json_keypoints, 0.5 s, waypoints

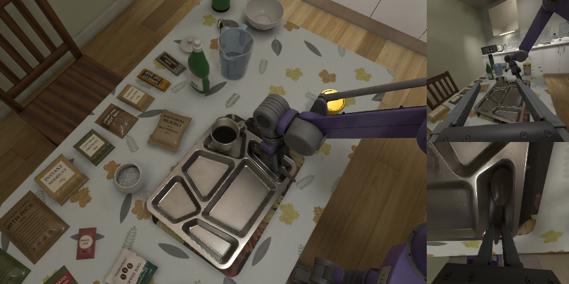R 383 -304 29, -31 15 -94, -45 -89 1, 15. L 471 123 285, 18 -98 -7, -98 -17 -11, 80. Camera 468 64 904, 13 -39 -91, -94 -34 1
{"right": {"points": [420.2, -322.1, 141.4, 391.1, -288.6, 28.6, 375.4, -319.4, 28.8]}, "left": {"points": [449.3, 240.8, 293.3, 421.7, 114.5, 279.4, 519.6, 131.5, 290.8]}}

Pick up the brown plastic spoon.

{"right": {"points": [437.0, -321.0, 201.1, 401.0, -288.6, 90.8, 390.9, -305.8, 90.9]}, "left": {"points": [449.4, 240.9, 293.3, 421.8, 114.6, 279.4, 519.7, 131.5, 290.8]}}
